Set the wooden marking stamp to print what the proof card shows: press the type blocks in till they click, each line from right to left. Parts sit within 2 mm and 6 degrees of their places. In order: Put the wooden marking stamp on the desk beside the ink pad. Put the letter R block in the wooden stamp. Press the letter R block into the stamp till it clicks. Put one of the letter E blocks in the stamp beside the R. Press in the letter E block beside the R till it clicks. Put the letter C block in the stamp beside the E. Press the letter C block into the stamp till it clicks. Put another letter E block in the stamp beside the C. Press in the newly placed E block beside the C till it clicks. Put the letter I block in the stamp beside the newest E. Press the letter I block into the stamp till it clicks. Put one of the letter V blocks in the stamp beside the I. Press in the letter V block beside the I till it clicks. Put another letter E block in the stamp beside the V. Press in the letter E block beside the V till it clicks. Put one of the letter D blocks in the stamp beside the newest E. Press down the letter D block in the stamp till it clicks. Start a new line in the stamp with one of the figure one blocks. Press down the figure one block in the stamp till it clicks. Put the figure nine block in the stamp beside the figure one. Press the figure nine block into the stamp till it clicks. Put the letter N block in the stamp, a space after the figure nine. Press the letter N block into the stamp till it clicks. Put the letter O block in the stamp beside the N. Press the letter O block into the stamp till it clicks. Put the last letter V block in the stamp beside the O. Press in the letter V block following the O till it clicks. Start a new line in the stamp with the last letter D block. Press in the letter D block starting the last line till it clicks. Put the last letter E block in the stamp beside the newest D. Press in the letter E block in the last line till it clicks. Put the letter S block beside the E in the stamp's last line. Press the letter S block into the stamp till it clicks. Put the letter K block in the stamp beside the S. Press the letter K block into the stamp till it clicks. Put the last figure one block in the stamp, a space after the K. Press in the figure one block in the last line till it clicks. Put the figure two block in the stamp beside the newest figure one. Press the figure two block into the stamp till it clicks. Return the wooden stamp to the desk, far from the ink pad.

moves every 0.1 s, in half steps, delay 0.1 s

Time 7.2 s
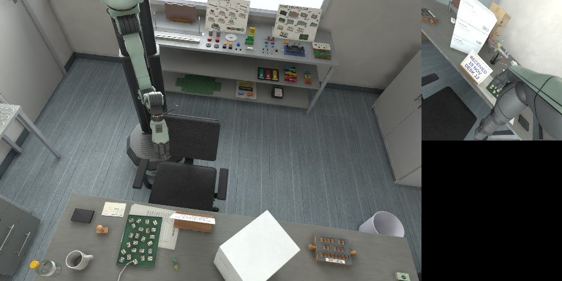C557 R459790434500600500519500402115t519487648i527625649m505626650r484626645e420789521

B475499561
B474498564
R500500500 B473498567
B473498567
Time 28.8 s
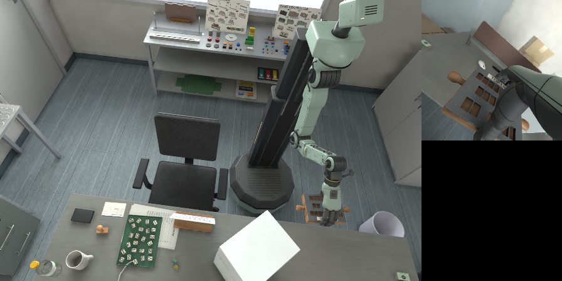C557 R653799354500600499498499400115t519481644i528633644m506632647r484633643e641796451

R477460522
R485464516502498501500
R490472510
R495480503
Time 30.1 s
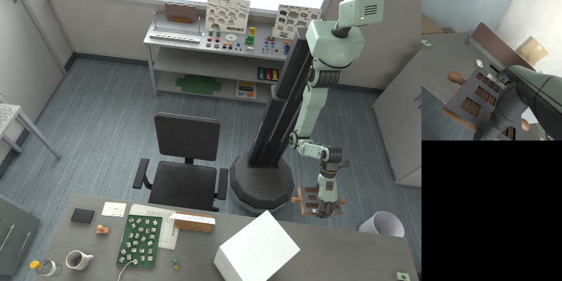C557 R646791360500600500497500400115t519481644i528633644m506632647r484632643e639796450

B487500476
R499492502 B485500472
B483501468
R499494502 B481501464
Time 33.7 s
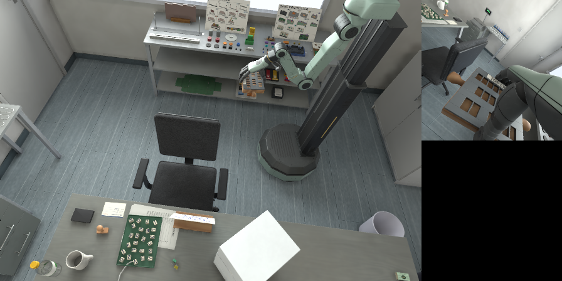C557 R584791564500600500400500502115t520480644i527633645m505631648r484632643e675796572

B478502464
B480501469
B483501472
R500496497 B485501474
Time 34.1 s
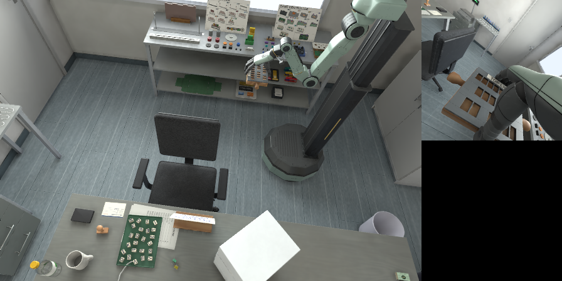C557 R593791579500600500401500514115t520480644i527633645m505631648r484632643e684796577

B487501477
R501494498500498500500 B489501482
B492501486
B494501489
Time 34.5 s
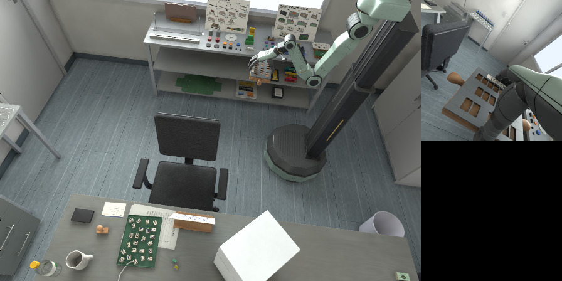C557 R599791587500600500402500519115t520480644i527633645m505631648r484632643e690796578

R498496499 B496501492
hold
hold
hold
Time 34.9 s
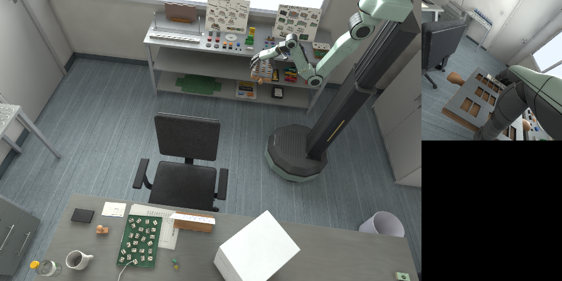C557 R601791588500600500402500521115t520480644i527633645m505631648r484632643e691796579

hold
hold
hold
hold
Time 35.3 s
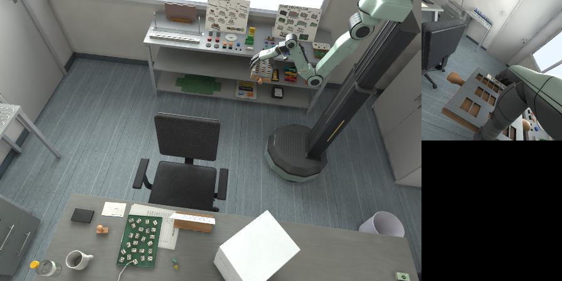C557 R601791589500600500402500521115t520480644i527633645m505631648r484632643e691796579

hold
B500500500
B502500500
B504500500
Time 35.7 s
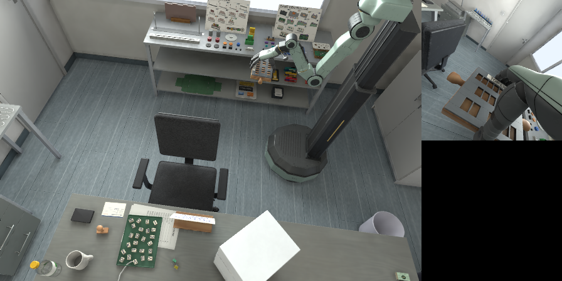C557 R601791589500600500402500521115t520480644i527633645m505631648r484632643e691796579

B508500499
B511500498
Rt496521504i499481505m502484502 B514500497
B517500496
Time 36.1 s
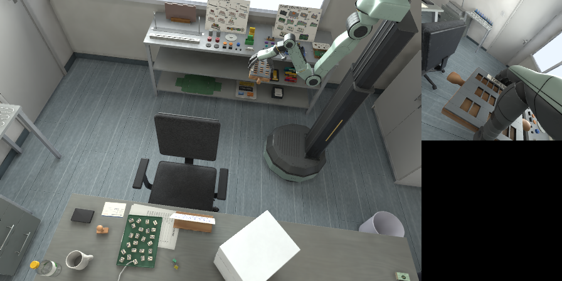C557 R597791589500600500402500520115t520480644i527633645m505631648r484632643e687796579

B521500495
B523500494
B526499494
B529499493
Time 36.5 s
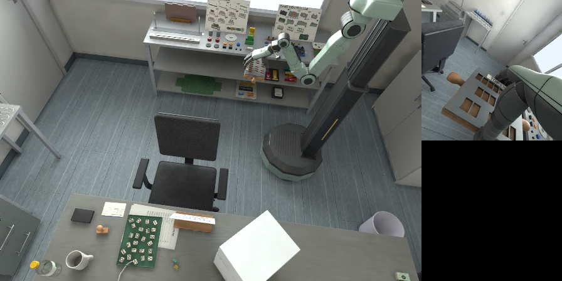C557 R588791590500600500402500520115t519480643i527632645m505631648r484631643e679796581

B532499494
B535499494
B538499495
B541499495
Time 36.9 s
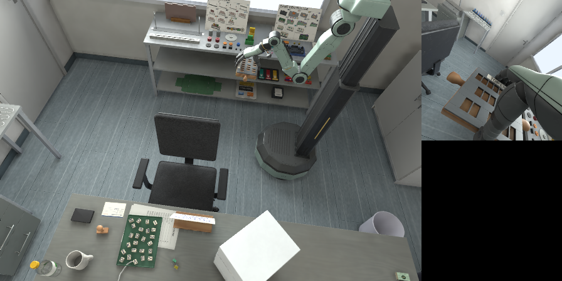C557 R572791594500600500402500521115t519480643i527632645m506631648r484631643e661796585

B543499496
B545499497
B547499498
B550499498
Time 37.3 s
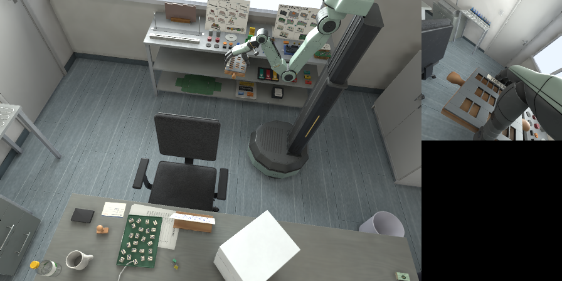C557 R552791599500600500402500521115t519480643i527632645m506631648r484631643e642796589

B552499499
B554499500
B556499500
B558499501
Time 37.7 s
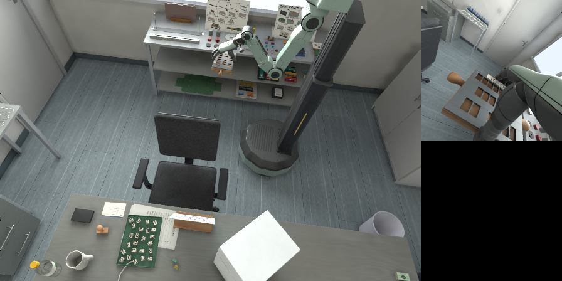C557 R529791605500600500402500522115t519480643i527632645m506631648r484631643e619796594

B560499501
B561499502
B562499502
B563499502
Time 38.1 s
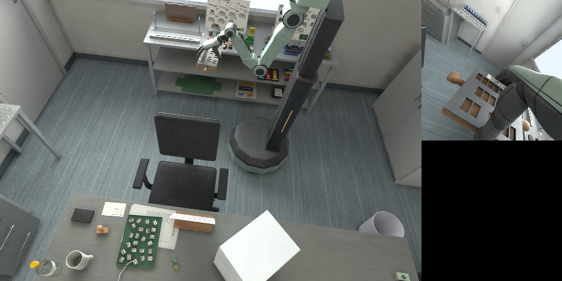C557 R503791611500600500402500522115t519480643i527632645m506631648r484631643e593796600

B565499501
B566500501
B566500502
B566500500
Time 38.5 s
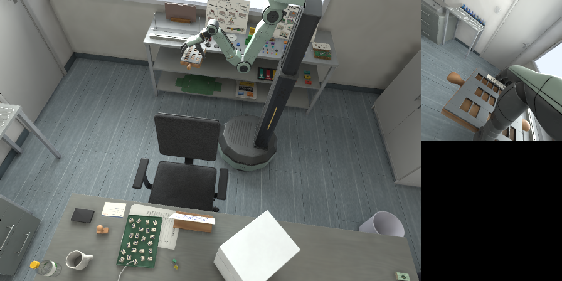C557 R475791617500600500402500522115t519480643i527632645m506631648r484631643e564796606

B568499499
Rt497522504i499483505m501485502r500493502 B568500500
B568500501
B568500500
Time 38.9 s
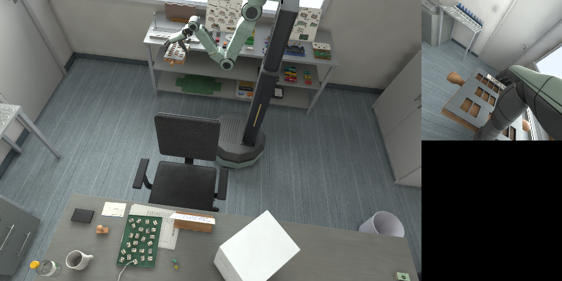C557 R446791624500600500402500522115t520480644i527632645m506631648r484631643e535796613

B569500499
B568500500
B567500499
B567500499
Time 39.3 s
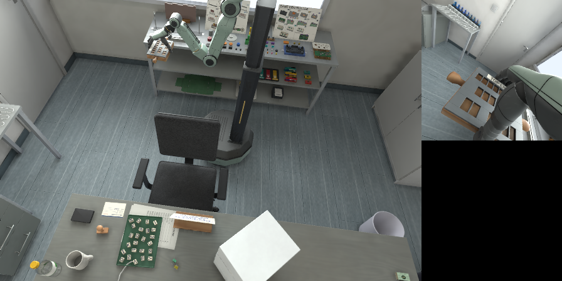C557 R416791631500600500402500522115t520480644i527632645m505631648r484631643e506796619

B567500499
B566500499
B564500500
B563500500
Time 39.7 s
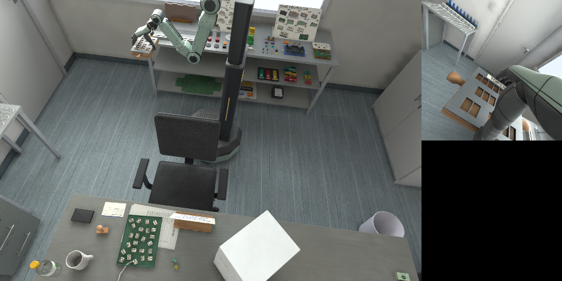C557 R388791637500600500403500522115t520480644i527632645m505631648r484631643e478796626

B562500499
B561500499
B559500499
B557500500
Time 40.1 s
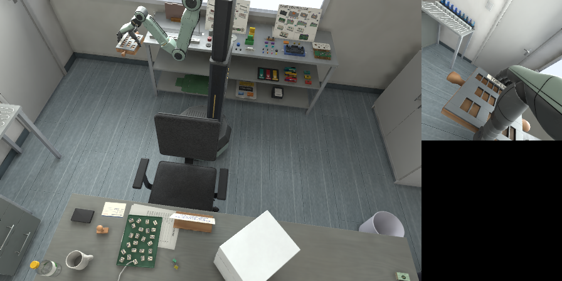C557 R362791643500600500403500522115t520480644i527632645m505631648r484631643e451796632

B555500500
B553500500
B551500499
B549500499
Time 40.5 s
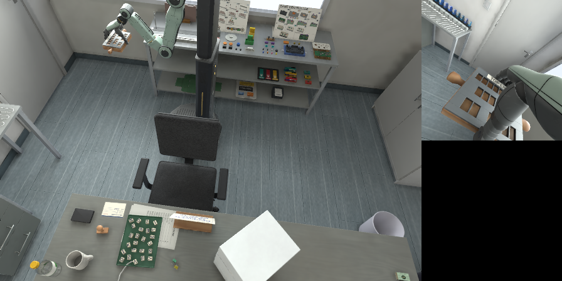C557 R339791649500600500403500523115t520480644i527632645m505631648r484631643e428796637

B548500499
B545500500
B543500500
B540500500
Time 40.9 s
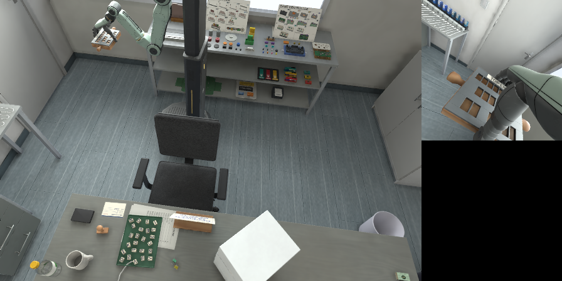C557 R321791653500600500403500523115t520480644i527632645m505631648r484631643e413796641

B537500499
B534500499
B531500500
B528500500
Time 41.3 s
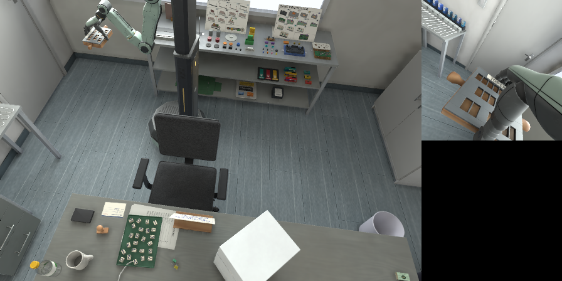C557 R304791657500600500403500523115t520480644i527632645m505631648r484631643e394796645

B526500500
B523500500
B520500500
B516500499
